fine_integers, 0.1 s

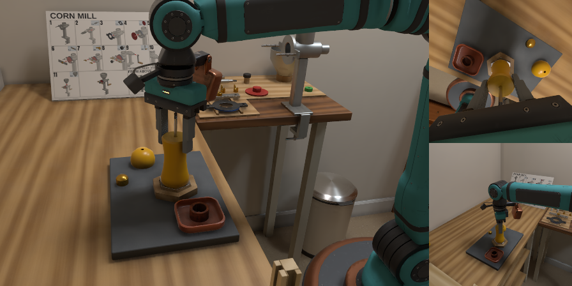R 677 29 131, 0 0 -100, 74 -67 0, 50. Camera 697 670 454, -13 -88 -45, -99 13 4
67729,2878,13056,28661,12776,-18,5037

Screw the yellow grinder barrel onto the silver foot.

67710,2887,13047,28701,12689,-45,4085
